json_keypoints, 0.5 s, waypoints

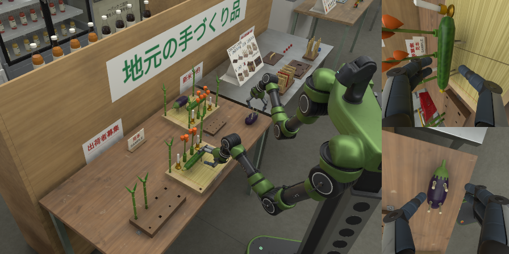R 283 -737 113, -11 -7 -99, -98 15 10, 74, tips 0 -46 146, 12 45 147, -12 45 147. L 563 -213 117, 75 -34 -57, -50 26 -82, 51, tips 0 34 145, 12 -33 146, -12 -33 147. Base. Camera 466 1050 1372, 10 -76 -64, -99 -16 3
{"right": {"points": [296.4, -729.5, 232.0, 329.4, -744.5, 108.2, 236.6, -730.2, 117.8], "thumb": [0.0, -46.4, 145.6], "index": [11.5, 44.7, 146.8], "middle": [-11.5, 45.3, 146.7]}, "left": {"points": [473.5, -171.4, 185.4, 545.5, -203.5, 88.2, 581.1, -222.0, 146.4], "thumb": [0.0, 34.5, 145.4], "index": [11.5, -33.3, 146.3], "middle": [-11.5, -33.4, 146.8]}, "base": [0.0, 0.0, 0.000]}

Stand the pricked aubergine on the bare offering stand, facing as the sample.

{"right": {"points": [291.6, -742.4, 231.2, 334.8, -762.9, 111.4, 249.4, -722.0, 111.0], "thumb": [0.0, -46.8, 145.6], "index": [11.5, 45.0, 146.5], "middle": [-11.5, 45.6, 146.8]}, "left": {"points": [473.4, -171.3, 185.2, 545.1, -203.3, 87.7, 581.2, -222.0, 146.6], "thumb": [0.0, 34.8, 145.4], "index": [11.5, -33.1, 146.3], "middle": [-11.5, -34.2, 146.8]}, "base": [0.0, 0.1, 0.000]}
